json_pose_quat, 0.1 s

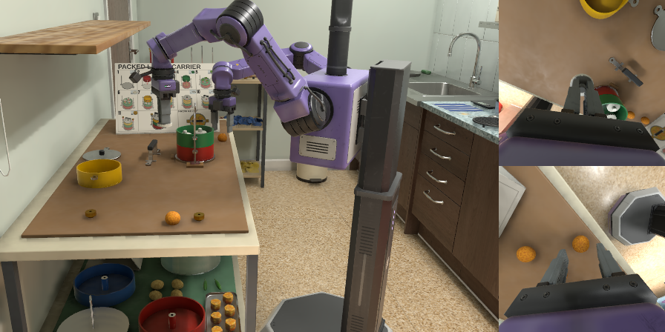R 519 -161 64, 0 0 -100, -100 1 0, 54. L 506 246 188, 0 0 -100, 77 -64 0, 13. Base. Camera -305 1433 536, 38 -86 -33, -91 -41 2
{"right": {"position": [0.519, -0.161, 0.064], "rotation": [0.001, -0.703, 0.711, 0.001], "gripper": 0.054}, "left": {"position": [0.506, 0.246, 0.188], "rotation": [0.001, 0.906, 0.423, 0.000], "gripper": 0.013}, "base": [0.000, 0.000, 0.000]}

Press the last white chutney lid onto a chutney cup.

{"left": {"position": [0.495, 0.178, 0.220], "rotation": [0.001, 0.967, 0.254, 0.000], "gripper": 0.000}}
